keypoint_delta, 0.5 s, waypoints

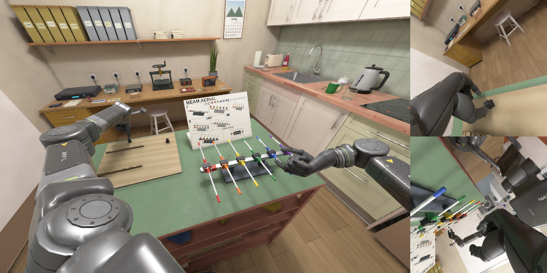R 270 359 349, -77 1 64, -55 50 -67, 22, tips 15 21 124, 15 72 125, 6 44 75, -10 40 66, -22 40 60. L -480 488 672, -12 99 -9, 61 0 -79, 17, tips 15 -24 125, 15 -69 126, 6 -44 74, -10 -40 67, -21 -39 60. Base. Head 38 36. Camera 556, -1 61 79, 100 2 0

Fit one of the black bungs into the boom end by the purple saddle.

R501497499500503501501503501t501499500i500499500m500500500r500500500l500500500 L498515498497499502503499495t500499500i500502500m500500500r500500499l500500500 B500500500
